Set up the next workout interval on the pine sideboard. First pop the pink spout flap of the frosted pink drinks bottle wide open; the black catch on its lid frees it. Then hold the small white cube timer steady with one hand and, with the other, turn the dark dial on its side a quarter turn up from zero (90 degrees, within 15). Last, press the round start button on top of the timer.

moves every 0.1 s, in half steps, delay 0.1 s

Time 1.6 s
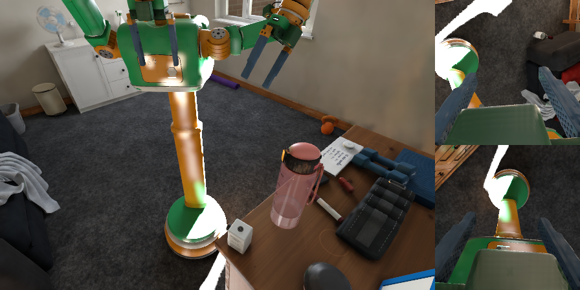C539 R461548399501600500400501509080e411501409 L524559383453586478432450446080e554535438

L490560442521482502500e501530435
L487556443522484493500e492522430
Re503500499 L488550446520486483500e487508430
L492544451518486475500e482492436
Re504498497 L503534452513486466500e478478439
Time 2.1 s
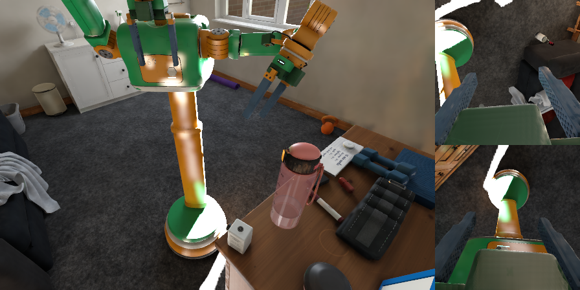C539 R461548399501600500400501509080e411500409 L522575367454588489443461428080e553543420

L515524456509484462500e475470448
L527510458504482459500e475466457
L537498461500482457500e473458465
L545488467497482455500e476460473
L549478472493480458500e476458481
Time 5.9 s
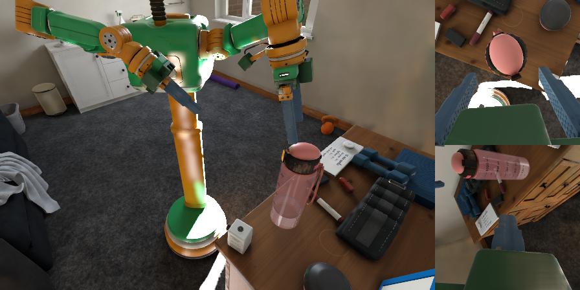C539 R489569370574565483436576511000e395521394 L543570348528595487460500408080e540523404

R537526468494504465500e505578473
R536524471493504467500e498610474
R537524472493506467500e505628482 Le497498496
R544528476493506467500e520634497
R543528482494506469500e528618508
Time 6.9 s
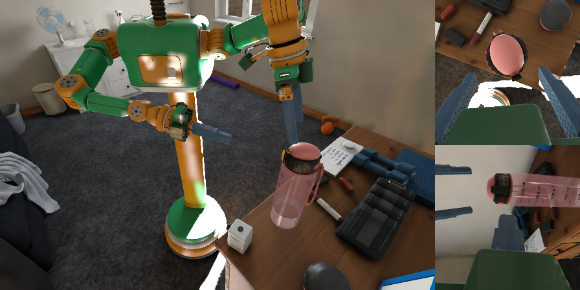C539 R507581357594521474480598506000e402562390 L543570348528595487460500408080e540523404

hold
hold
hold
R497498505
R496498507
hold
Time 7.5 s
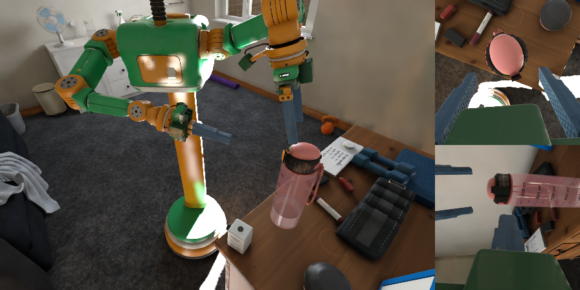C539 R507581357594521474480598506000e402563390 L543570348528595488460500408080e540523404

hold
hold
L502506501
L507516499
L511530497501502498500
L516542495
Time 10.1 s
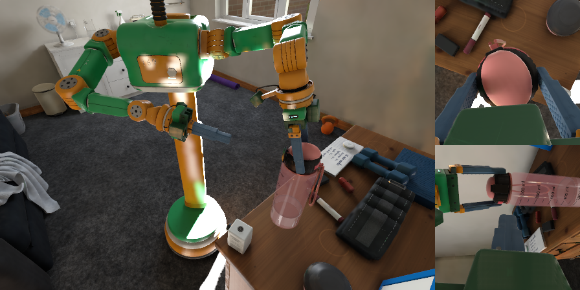C539 R507581357594521474480598506000e401563390 L550588345528595488459501409073e543531403

L463476514498510499500
L447480519500514500500
L436484523502516501500
L434490522500518500500
L446494517500514500500
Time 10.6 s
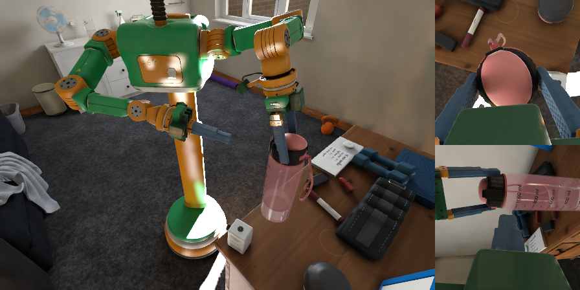C539 R507581358594521474480598506000e401563390 L540583348528595485450501413073e543529404

L464496513501510503500
L482496509
L493496505
hold
hold
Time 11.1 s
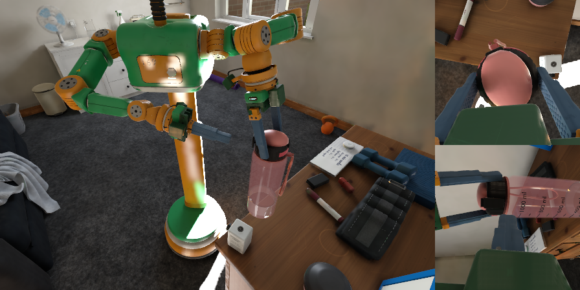C539 R507581358594521474480598506000e402563390 L532583350525595483444500417073e543528404

hold
hold
hold
hold
hold
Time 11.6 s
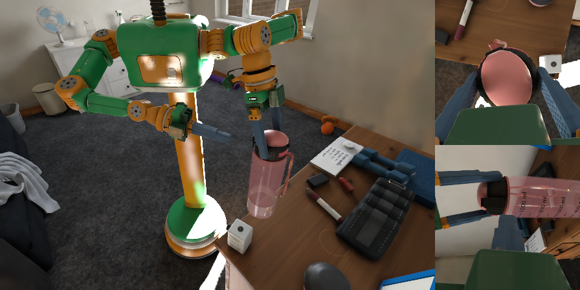C539 R507581358594521474480598506000e401563390 L531583350525595483444500417073e543528404

hold
hold
hold
hold
hold
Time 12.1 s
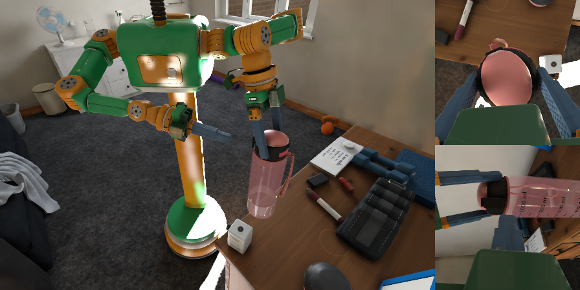C539 R507581358594521474480598506000e401563390 L531583350525595483444500417073e543528404

hold
hold
hold
hold
hold
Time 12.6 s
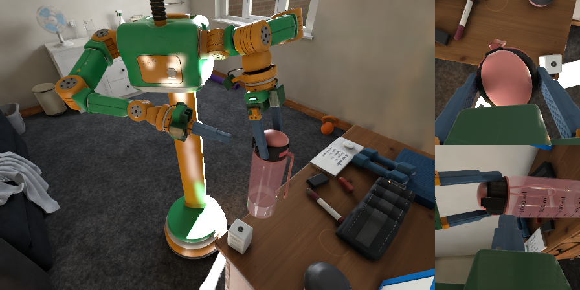C539 R507581358594521474480598506000e401563390 L532583350525595483444500417073e543528404

hold
hold
hold
hold
hold
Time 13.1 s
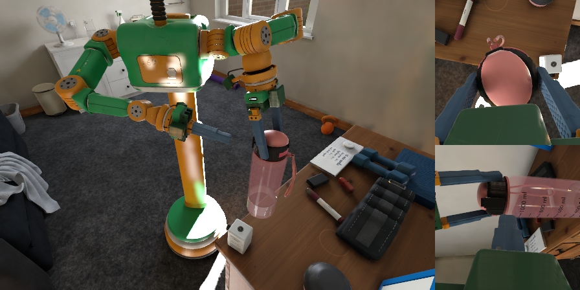C539 R507581358594521474480598506000e401563390 L532583350525595483444500417073e543528404

hold
hold
hold
hold
hold
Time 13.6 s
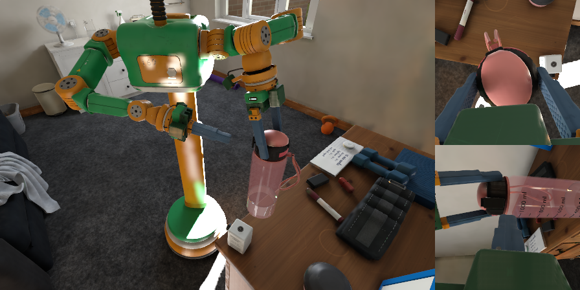C539 R507581358594521474480598506000e401563390 L532583350525595483444500417073e543528404

hold
hold
hold
hold
hold
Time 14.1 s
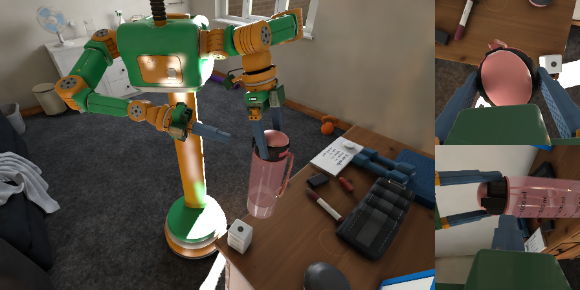C539 R507581358594521474480598506000e401563390 L532583350525595483444500417072e543528404

hold
hold
hold
hold
hold
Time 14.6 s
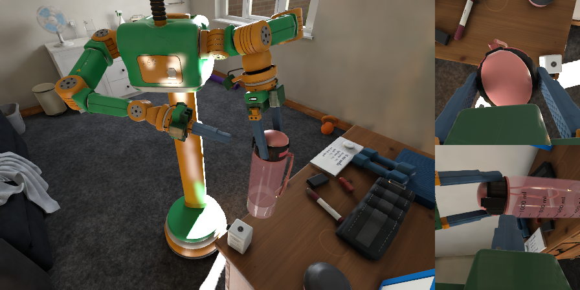C539 R507581358594521474480598506000e401563390 L532583350525595483444500417072e543528404

R506502501
R515504497500498500500
R526506493500494500500
R533506488500494500500
R537504486500496500500
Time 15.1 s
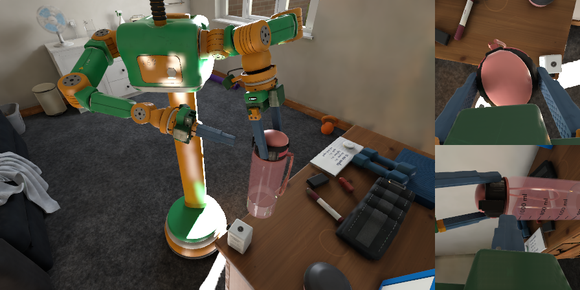C539 R511582356595521476480598505000e409557388 L531583350526595483444500417072e543528404

R535502489500498500500
R528500494
R520498497
R514498499
R513498500500500500500
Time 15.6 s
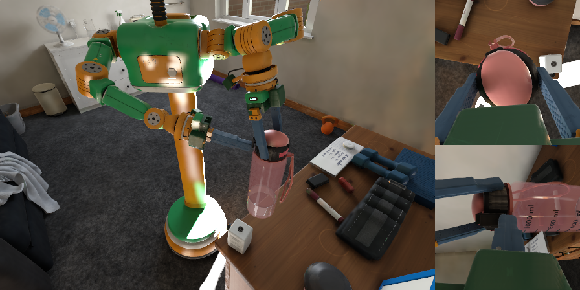C539 R520583353595521478480598505000e419553388 L532583350525595483444500417072e543528404

R511496501
R509496505
R499498506
R488498510
R476496512
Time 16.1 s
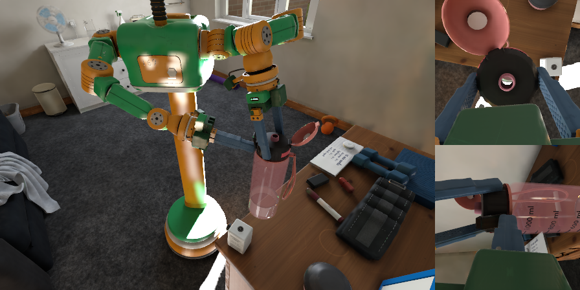C539 R521583352595521478479598505000e421552388 L532583349526595483444500417072e543528404

R466496513
R467498512
R476498512
R486500509
R494500506
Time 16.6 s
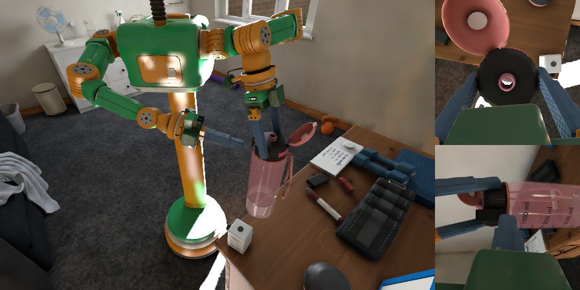C539 R514582354595521478480598505000e412554387 L531583350525595483444500417072e543528404

hold
hold
hold
hold
R494498506
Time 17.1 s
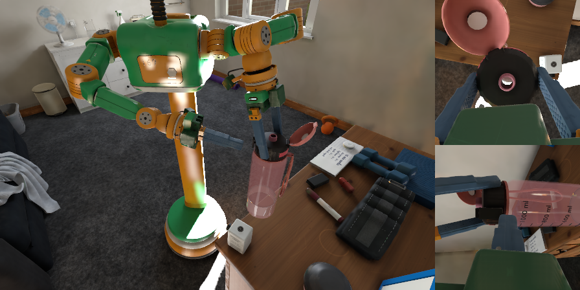C539 R514582354595521478480598505000e412554387 L532583350525595483444500417072e543528404

R494498508
hold
hold
hold
hold
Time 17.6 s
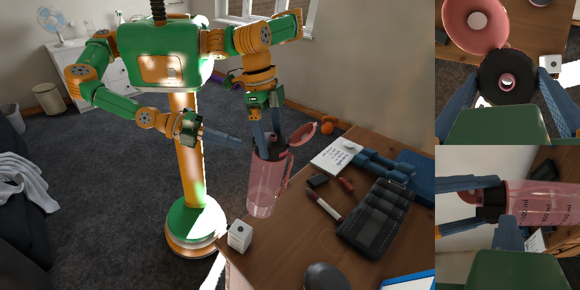C539 R514582354595521478480598505000e411554387 L531583350525595483444500417072e543528404

hold
hold
hold
L508498502498496499500
L522498498500494500500
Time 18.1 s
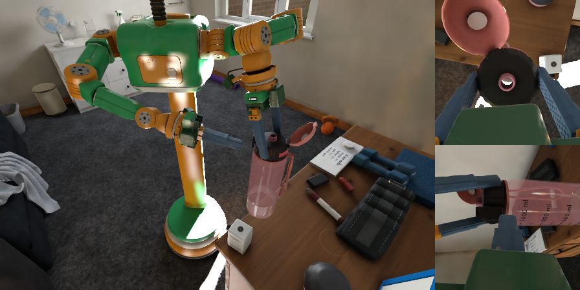C539 R514582354595521478480598505000e411554387 L531583350525595483444500417072e543528404

L540498492500488500500
L554498488499484497500
L559502486497484496500
L555506486499484497500
L539510491498488499500
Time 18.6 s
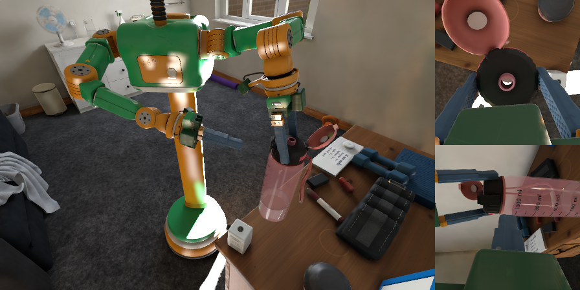C539 R514582354595521478480598505000e411554387 L543584347527595486453500412072e543530404

L522514498499492497500
L508514502
L500512504
L495508504
L495504504500500500510
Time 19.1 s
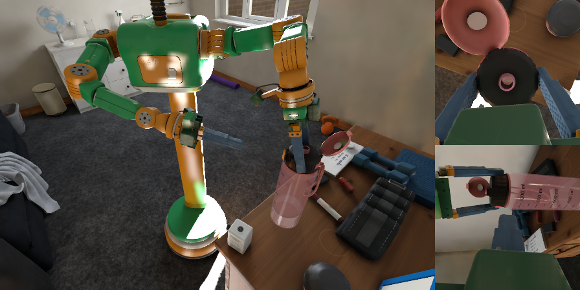C539 R514582354595521478480598505000e411554387 L550589345529595488459501409072e543531403

hold
L498500504
hold
hold
hold
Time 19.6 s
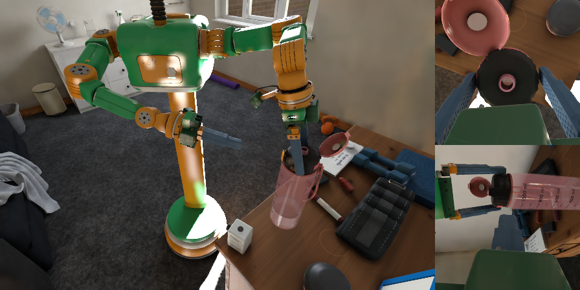C539 R514582354595521478480598505000e411554387 L550589345529595488459501409080e543532403

hold
hold
hold
hold
hold
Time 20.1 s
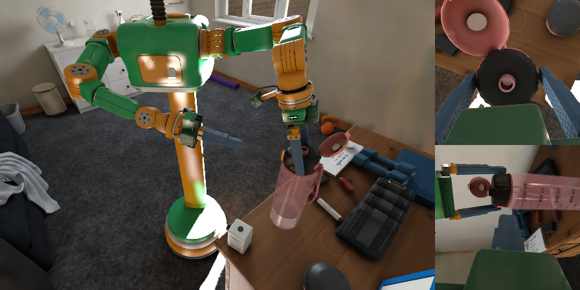C539 R514582354595521478480598505000e411554387 L550589345529595488459501409080e543532403

hold
R484500505498502499500 L494486506
R469504506499504497540 L491470509
R451510503498508495500 L483450511
R439518495496516491500 L477434513
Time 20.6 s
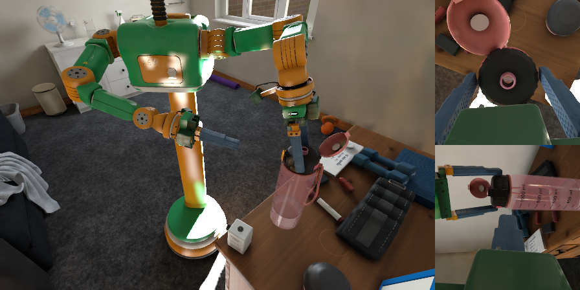C539 R511583354595520476480598505000e408557388 L549586346528595488459501409080e543531403

R433528480493524487500 L474424515
R435534470492528485500 L472422515500502500500e481462497
R436538464492532485500 L466434505
R436538464494532486500 L455450492502504501500
R443534467495528488500 L437476473502508501500
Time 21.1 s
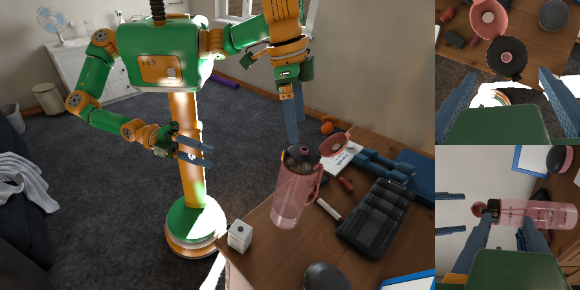C539 R494590348590508456492600503040e397580401 L542568348528595487458500409080e540523403

R454526476494522490500 L422498459501512503500
R472516485497514494500 L414510452501512503500
R487508495499508497500 L412516449501514503500
R496502500 L415524451500514504500
L423532457500512504500
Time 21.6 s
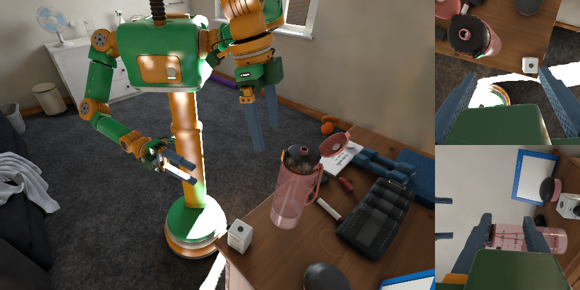C539 R484597342581500442500600500040e397588410 L523567337526596487450502413080e525520392

L442550469498510504500
L463570480498508504500
L484586492
L495598497499504502500
L499598502
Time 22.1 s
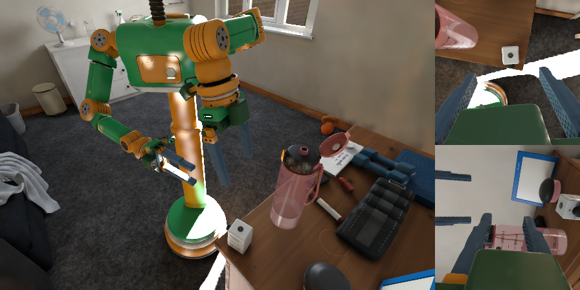C539 R484597342581500441500600500040e397589411 L510582329523596486443501418080e516527385

L498592504499502502500
L498570504
L498544504499502502500
L498520504
hold
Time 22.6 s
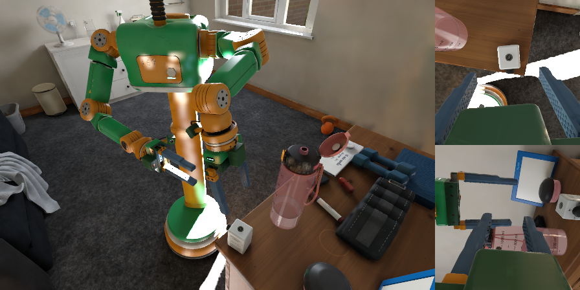C539 R484597342581500441500600500040e397589411 L510603329522597485441501419080e519536383

hold
hold
L498500504
hold
R499498502
L498498504
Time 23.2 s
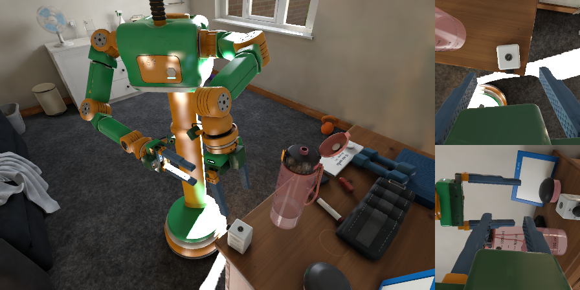C539 R484597342581500441500600500040e397588411 L510604329521597485441501419080e519537383

R499498502
hold
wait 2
R498504504 L498504504
R498516504e499512493 L498516504e494512499
R498532504e499530493 L498530504e494530499
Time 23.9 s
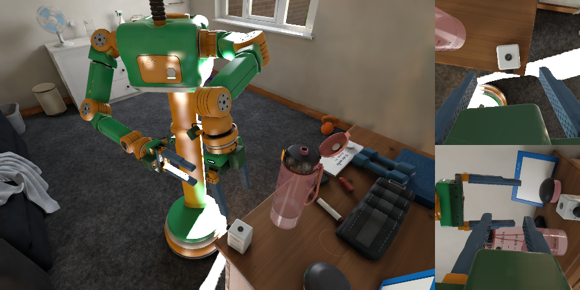C539 R484597342581500441500600500040e397588410 L510604329521597485441501419080e519537383

R499544502e500540496 L498544504e496544498
R499552502e503540495 L498554504e496550498
R499548502e502540496 L500550504e496548498
R498542504e501540498 L500540504e498546499
R498538504e501540498 L498538504e498544499
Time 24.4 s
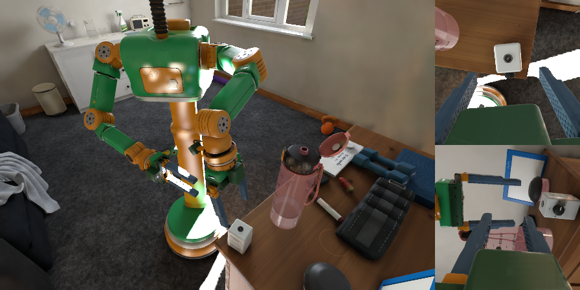C539 R484609341581500441500600500040e397598410 L510616329521597485441501419080e519547383

R498536504e499538497 L498538504e496542498
R498528504e497538496 L498528504e496536500
Re499524497 Le496520500
hold
R498498504 L498498504
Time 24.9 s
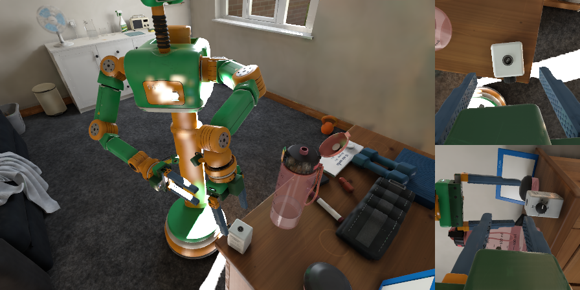C539 R484617341581500441500600500040e397608410 L510624329521597485441500419080e519556383

hold
hold
L500508500
L503516499500500500490
L506526497
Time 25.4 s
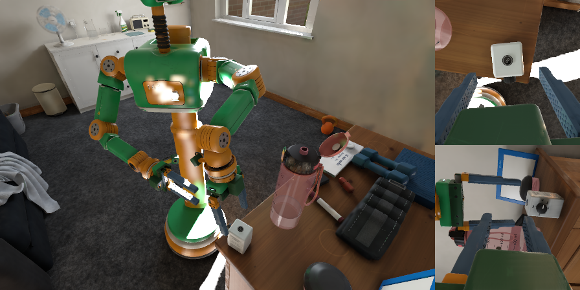C539 R484617342581500441500600500040e397608410 L510625328521597485441501419080e518557383

L508536493497500501500
L510544494
L510546494
L507540495
L504532497
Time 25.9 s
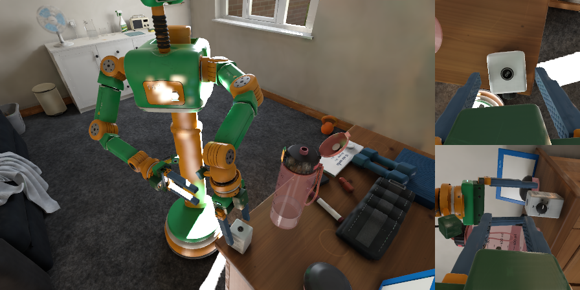C539 R484617342581500441500600500040e397608410 L513635326521597485441500419070e517562382

L503520499
L502510501
L498504504
hold
L498500504
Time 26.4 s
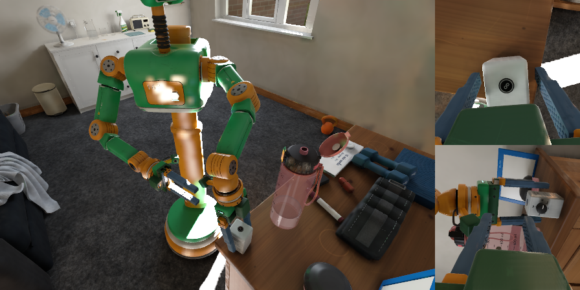C539 R484617342581500441500600500040e397608410 L514640325521597485441500419070e516566382

L498500504500500500468
L498498504
hold
hold
hold
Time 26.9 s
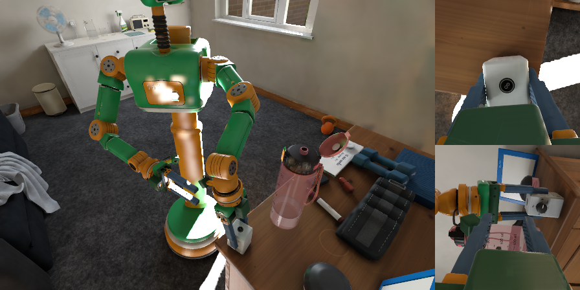C539 R484617341581500441500600500040e397608410 L514640325521597485441500419046e516566381

R498498504
L500498504500500500490
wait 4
L498494504
L498488504
L497478505
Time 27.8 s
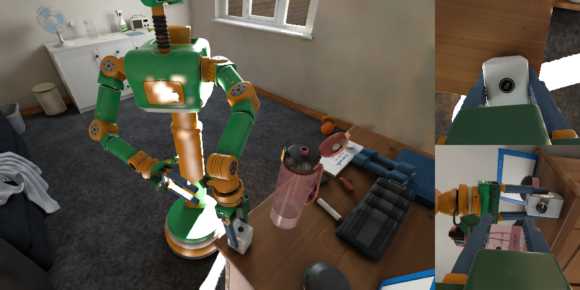C539 R484617341581500441500600500040e397608410 L514640325521597485441500419046e516566382

L497472505
L492466507
L486462509
L474456511
L463454514
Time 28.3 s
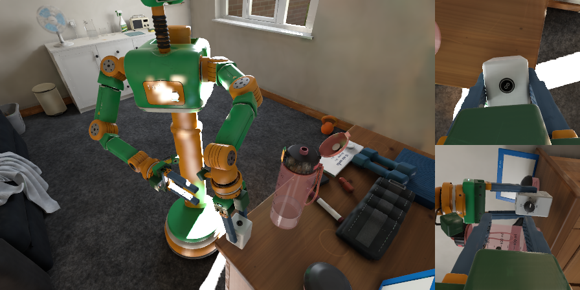C539 R484617341581500441500600500040e397608410 L512633326521597485441500419046e517562382

L458454516
L458456516
L468466513
L479476509
L489488508
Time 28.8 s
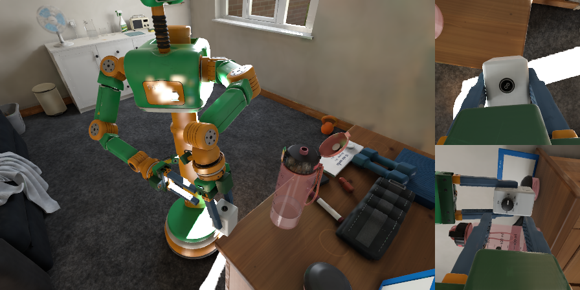C539 R484617342581500441500600500040e397608410 L503621328521597485441500419046e515555382

hold
L498498504
hold
R499498502498500499495
R504498497
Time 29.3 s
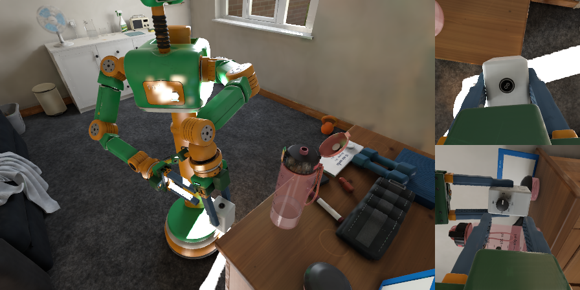C539 R484617341581500441500600500040e397608410 L502620329520597485441500419046e515554382

R510496494
R517492484500498500500
R524490476
R527492474500498500500
R527494478
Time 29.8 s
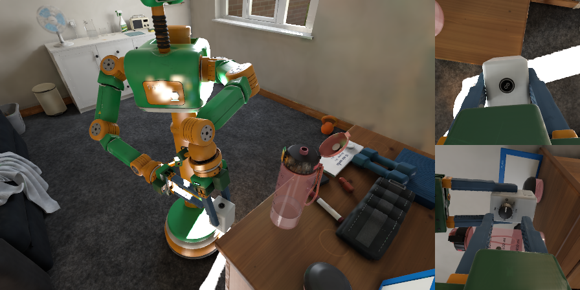C539 R489615337582499442500600499035e401605405 L502620329520597485441500419046e515554382

R523496483
R518496487
R511498492
R506498497
R503498499
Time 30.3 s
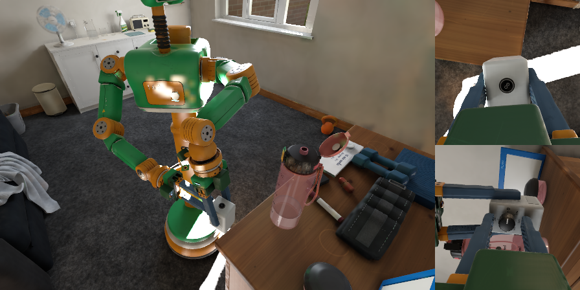C539 R495615332582499443500600499035e408601400 L502620329520597485441500419046e515554382

hold
hold
R498498504501500498479
hold
R498498504500500500500
hold
